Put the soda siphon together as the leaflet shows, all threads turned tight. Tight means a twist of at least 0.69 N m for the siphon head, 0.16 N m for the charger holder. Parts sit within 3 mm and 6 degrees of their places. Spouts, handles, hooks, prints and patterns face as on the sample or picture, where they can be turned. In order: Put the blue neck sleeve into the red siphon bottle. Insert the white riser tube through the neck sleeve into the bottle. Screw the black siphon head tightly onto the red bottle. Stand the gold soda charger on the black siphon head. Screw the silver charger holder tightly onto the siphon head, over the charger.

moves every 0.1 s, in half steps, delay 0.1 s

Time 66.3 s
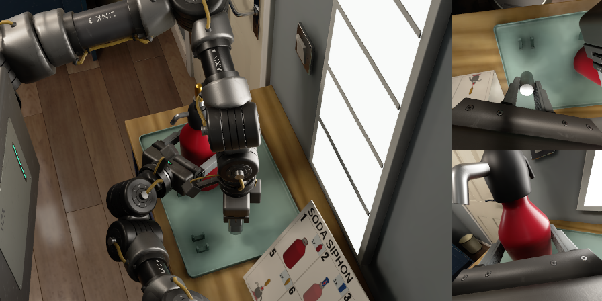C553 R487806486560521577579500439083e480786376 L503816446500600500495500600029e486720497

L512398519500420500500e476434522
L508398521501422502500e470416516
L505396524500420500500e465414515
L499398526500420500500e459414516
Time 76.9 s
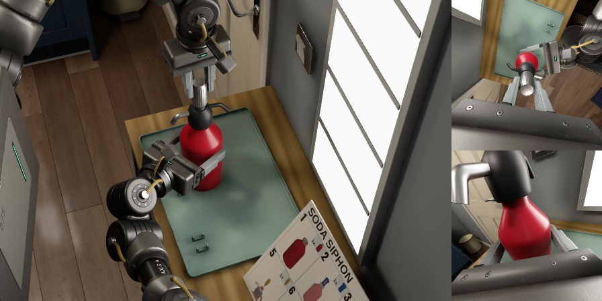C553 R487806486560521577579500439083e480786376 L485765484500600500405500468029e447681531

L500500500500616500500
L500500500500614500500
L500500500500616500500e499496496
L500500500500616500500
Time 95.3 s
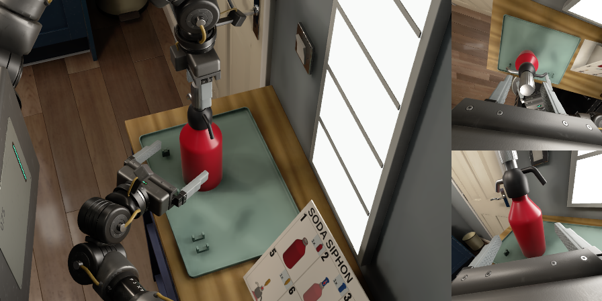C553 R476803472560521577579500439110e477792373 L485766484500600500537500407060e445677528

hold
hold
hold
L500492500500498500500
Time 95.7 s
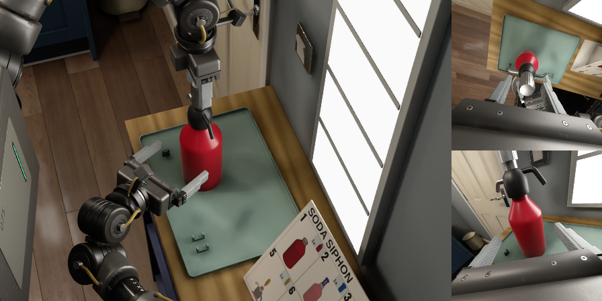C553 R476803472560521577579500439110e477792373 L485766484500600500537500407060e445677528

L499480498500494500500
L495462498500486500500e480478493
L490450497500480500500e471470492
L477444496500474500500
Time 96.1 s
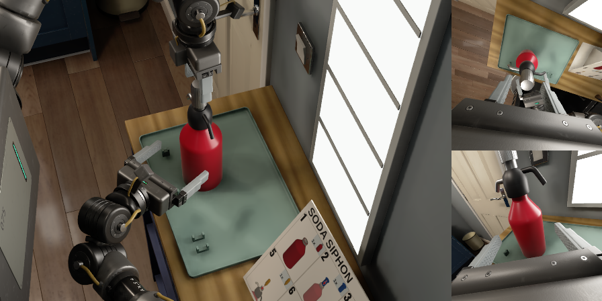C553 R476803473560521577579500439110e477792373 L484761484500600500543500410060e443675528

L462448495500470500500
L444462493500468500500
L433478493500470500500
L437490492500474500500
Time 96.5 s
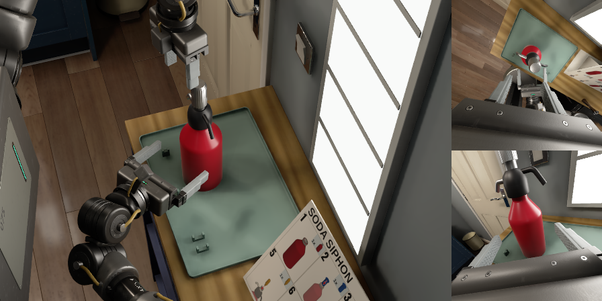C553 R476803472560521577579500439110e477792373 L476752483500600500561500421060e435670529

L448496494501480502500
L468500495501488502500e492510514
L483500496e502514512
hold
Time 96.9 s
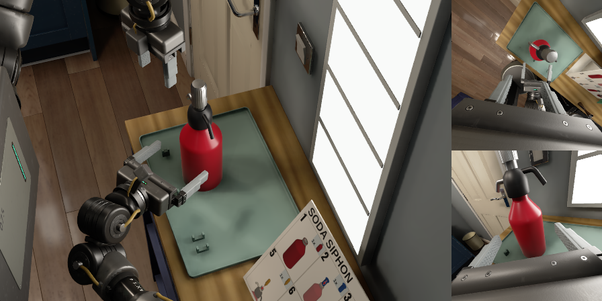C553 R476803472560521577579500439110e477792373 L467751482500600501570500429060e430670532

hold
L500500500500498500500
hold
L500500500500500500500
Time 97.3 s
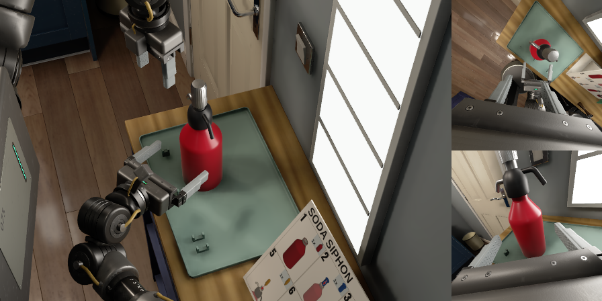C553 R476803472560521577579500439110e477792373 L466751482500600500571500429060e430671533

hold
hold
hold
hold
hold
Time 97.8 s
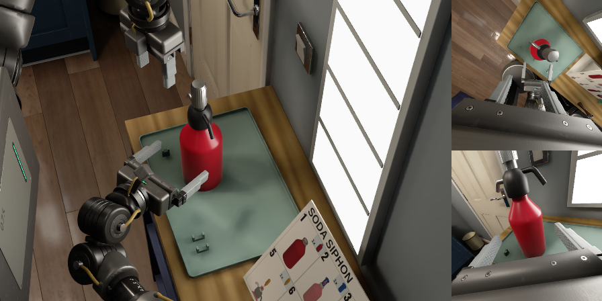C553 R476803472560521577579500439110e477792373 L466751482500600500571500429060e430671533

hold
hold
hold
hold
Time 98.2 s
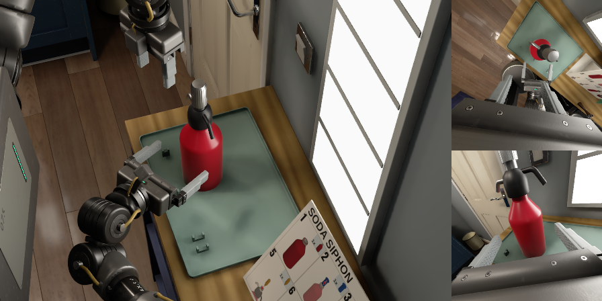C553 R476803472560521577579500439110e477792373 L466751482500600500571500429060e430671533

hold
hold
hold
hold
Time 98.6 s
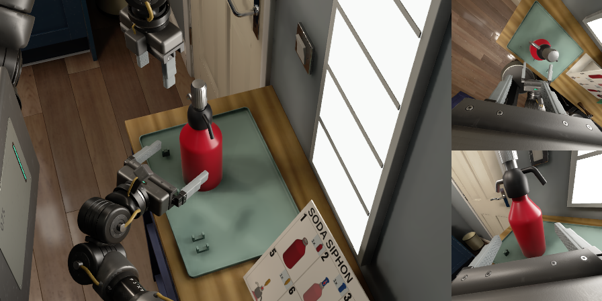C553 R476803472560521577579500439110e477792373 L466751482500600500571500429060e430671533

hold
hold
hold
hold
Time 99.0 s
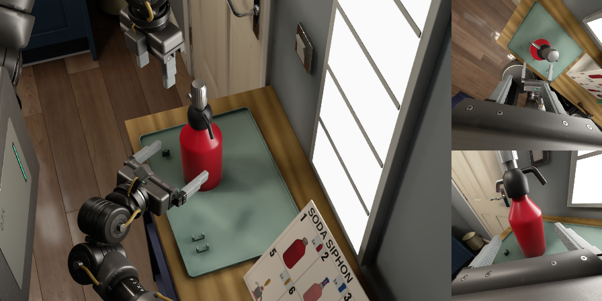C553 R476803472560521577579500439110e477792373 L466751482500600500571500429060e430671533

done
